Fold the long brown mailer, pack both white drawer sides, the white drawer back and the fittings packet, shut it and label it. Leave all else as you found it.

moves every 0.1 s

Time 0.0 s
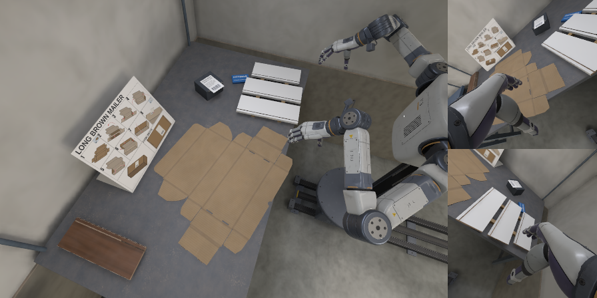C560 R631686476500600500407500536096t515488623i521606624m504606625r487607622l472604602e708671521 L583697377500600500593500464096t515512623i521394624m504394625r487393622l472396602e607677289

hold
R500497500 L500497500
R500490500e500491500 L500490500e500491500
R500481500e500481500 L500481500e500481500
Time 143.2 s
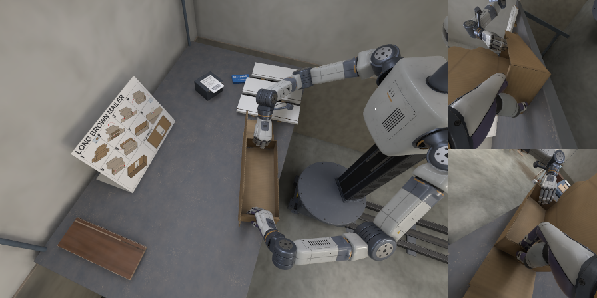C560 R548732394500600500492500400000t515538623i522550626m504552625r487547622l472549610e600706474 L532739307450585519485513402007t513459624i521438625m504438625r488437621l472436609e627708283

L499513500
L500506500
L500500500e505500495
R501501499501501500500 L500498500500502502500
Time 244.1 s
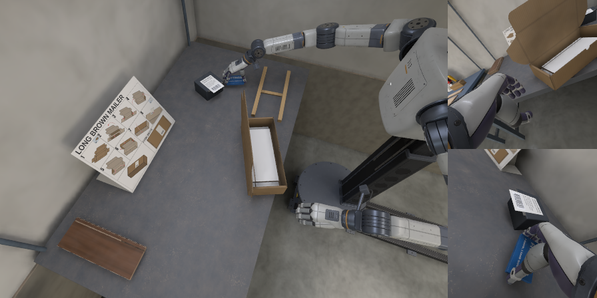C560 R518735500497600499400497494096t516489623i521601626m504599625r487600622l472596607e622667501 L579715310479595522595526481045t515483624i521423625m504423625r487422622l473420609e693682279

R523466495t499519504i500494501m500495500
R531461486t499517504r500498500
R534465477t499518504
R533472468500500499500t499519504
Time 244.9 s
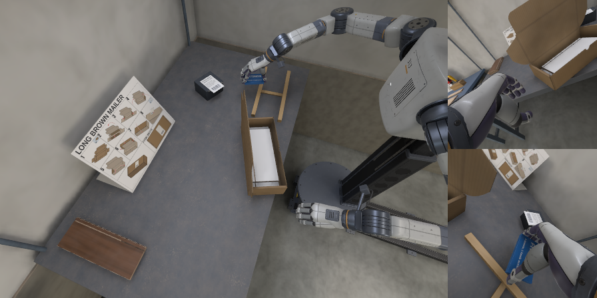C560 R541713476497600500400497494096t515488623i521601626m504600625r487600621l472596607e639660519 L580715310478595522595526481045t515483624i521423625m504423625r487422622l473420609e693682279

R513496448e488507490
R510499446500501499500e483509485
R508500447e481511482
R507500446e479511479
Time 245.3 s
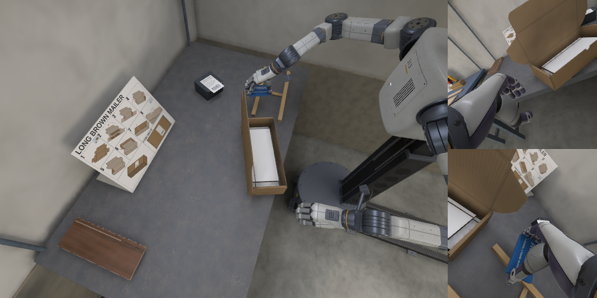C560 R545712454498600500400498495096t515488623i521602625m504600625r487600621l472596607e633663513 L579715310479595522595526481045t515483624i521423625m504423625r487422622l473420609e693682279

R506500446e477511476
R503500447e476510473
R502501446e475510469
R501501445e475509466
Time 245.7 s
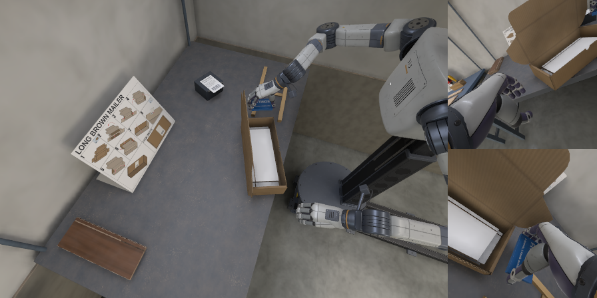C560 R546712431498600500400498495096t515488623i521602625m504600625r487600621l472596607e623668502 L579715310479595522595526481045t515483624i521423625m504423625r487422622l473420609e693682279

R501500446e476509464
R501500446e477507462
R501501447e479507460
R500501447e480505458
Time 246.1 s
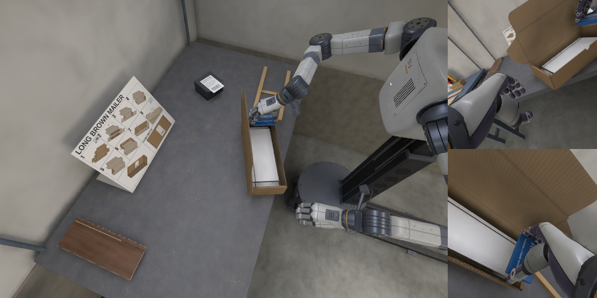C560 R547713409498600500400498495096t515488623i521602625m504600625r487600621l472596607e613671486 L580715310479595522595526481045t515483624i521423625m504423625r487422622l473420609e693682279

R500504446e482505456
R497511449e486506456
R495520454e492509458
R495533465e499513465
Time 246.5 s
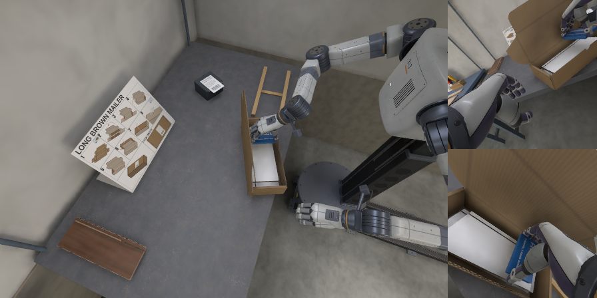C560 R545719388498600500400498495096t515488623i521602625m504600625r487600621l472596607e607673468 L580715310479595522595526481045t515483624i521423625m504423625r487422622l473420609e693682279

R496541478499500501500e504515476
R498533491t498518504m501494501r501497501
R500519498
R500511501
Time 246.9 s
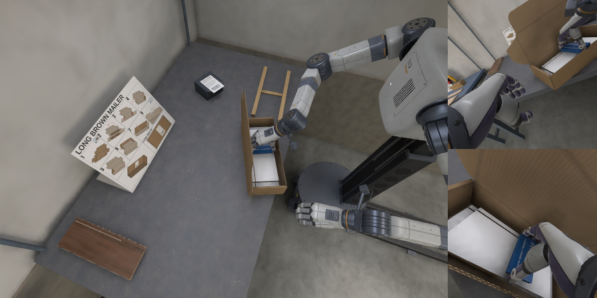C560 R544730384497600499400497495096t514488623i521601626m505600626r488600622l472596607e608678461 L579715310478595522595526481045t515483624i521423625m504423625r487422622l473420609e693682279

R500510501
R500505500t501517504i499497501m500495500r500498500
hold
Rt502516504
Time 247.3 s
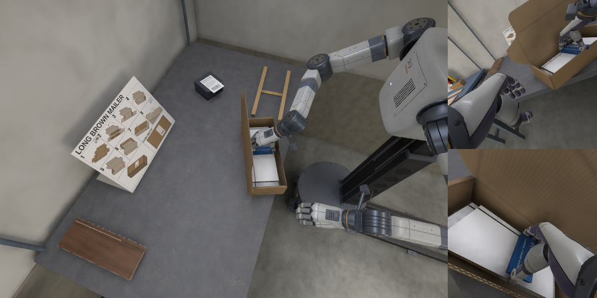C560 R545732385497600499400497495096t514489623i520602625m505601626r488601621l472596607e609679461 L580715310478595522595526481045t515483624i521423625m504423625r487422622l473420609e693682279

Rt502517504i500495501m500494500r500497501
Rt501513503i500496501m500495500
Rt500504501i500499500m500498500r500499500
Rt500499499i500501499m500501500r500501500l500501500
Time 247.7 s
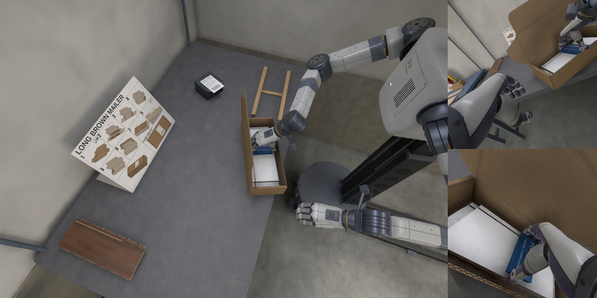C560 R545732385498600499400497495096t515488623i520603625m504601625r488601621l472596607e609679461 L580715310478595522595526481045t515483624i521423625m504423625r487422622l473420609e693682279

Rt500497499i500504499m500503500r500503500l500503499
R500501500t500497499m500504501r500503500l500503498
Rm500503500r500503500
R500497500m500501500
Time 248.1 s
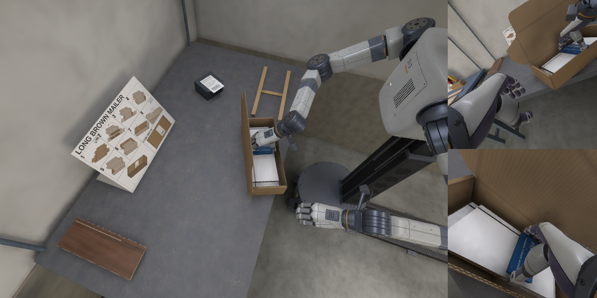C560 R545732385497600499400497495096t515485622i521606624m504605626r487605622l472598605e609679461 L580715310478595522595526481045t515483624i521423625m504423625r487422622l473420609e693682279

R500484500l500499501
R501469501t500502501i500499501m500501500r500502500l501501500
R507458506l500506497
R516455512r500501500l500507496e495484519
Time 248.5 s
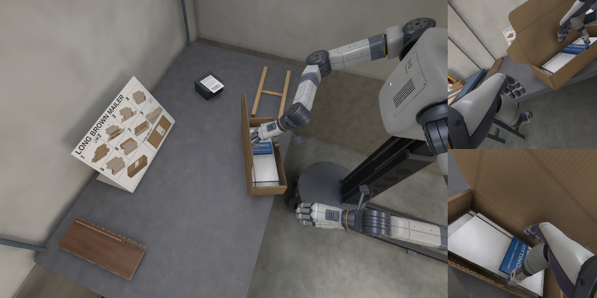C560 R547719386497600499400497495096t514487623i521605624m504606626r487607621l472602604e608676463 L579715310478595522595526481045t515483624i521423625m504423625r487422622l473420609e693682279

R529462517i500501500l499505497e499488526
R536474518
R526488513
R510496505l500501499
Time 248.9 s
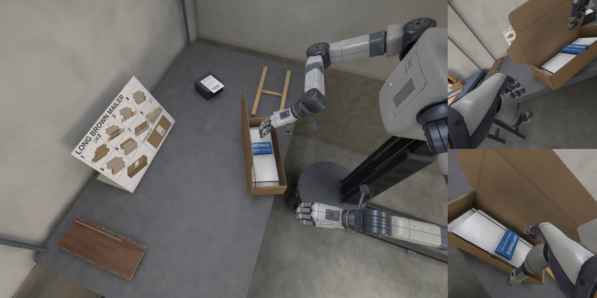C560 R558709392496600499400496495096t514487623i521606624m504606626r487607621l472603603e609673473 L580715310478595522595526481045t515483624i521423625m504423625r487422622l473420609e693682279

hold
hold
hold
R501501502500500499500
